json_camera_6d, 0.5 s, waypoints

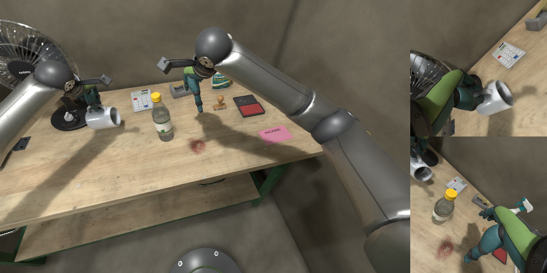R -36 -127 556, 0 63 78, -37 -72 58, 96, tips 15 -12 123, 21 106 124, 4 106 125, -13 107 122, -28 104 102. L -399 -108 629, -15 61 78, 25 78 -57, 0, tips 15 -40 123, 23 -50 125, 6 -51 124, -10 -40 60, -21 -40 54. Camera 565, 0 -63 -78
{"right": {"position": [-0.036, -0.127, 0.556], "rotation": [-0.929, 0.287, -0.231, -0.369, -0.724, 0.583], "gripper": 0.096, "thumb": [0.015, -0.012, 0.123], "index": [0.021, 0.106, 0.124], "middle": [0.004, 0.106, 0.125], "ring": [-0.013, 0.107, 0.122], "little": [-0.028, 0.104, 0.102]}, "left": {"position": [-0.399, -0.108, 0.629], "rotation": [0.958, -0.108, 0.264, 0.245, 0.785, -0.569], "gripper": 0.000, "thumb": [0.015, -0.040, 0.123], "index": [0.023, -0.050, 0.125], "middle": [0.006, -0.051, 0.124], "ring": [-0.010, -0.040, 0.060], "little": [-0.021, -0.040, 0.054]}}

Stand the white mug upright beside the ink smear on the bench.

{"right": {"position": [-0.036, -0.127, 0.555], "rotation": [-0.929, 0.287, -0.231, -0.369, -0.724, 0.582], "gripper": 0.096, "thumb": [0.015, -0.012, 0.123], "index": [0.021, 0.106, 0.124], "middle": [0.004, 0.106, 0.125], "ring": [-0.013, 0.107, 0.122], "little": [-0.028, 0.104, 0.102]}, "left": {"position": [-0.391, -0.100, 0.619], "rotation": [0.962, -0.127, 0.242, 0.247, 0.780, -0.575], "gripper": 0.000, "thumb": [0.016, -0.050, 0.120], "index": [0.022, -0.045, 0.123], "middle": [0.005, -0.047, 0.122], "ring": [-0.010, -0.041, 0.058], "little": [-0.021, -0.041, 0.052]}}
